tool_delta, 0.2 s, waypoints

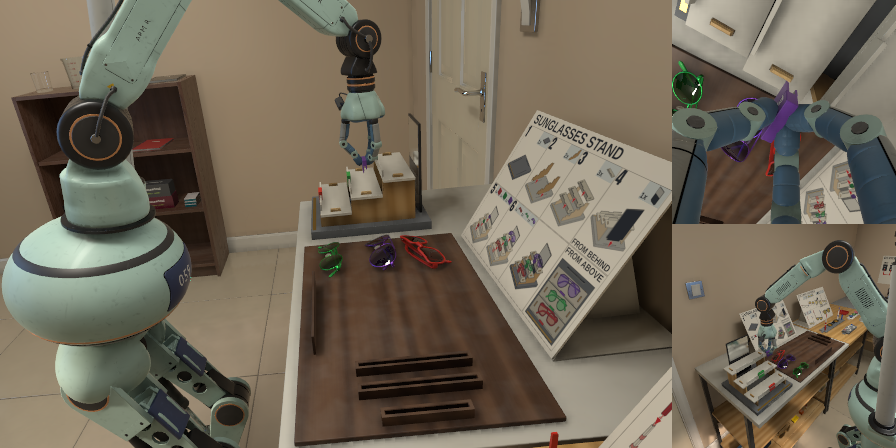R 41 299 1044, 0 100 -1, 100 0 4, 2, tips 0 -13 146, 5 6 144, -5 6 144. Base. Camera 473, -3 40 92, 100 9 0

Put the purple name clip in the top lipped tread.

R555524498500501500532t500530479i468480468m530480469 B500500500
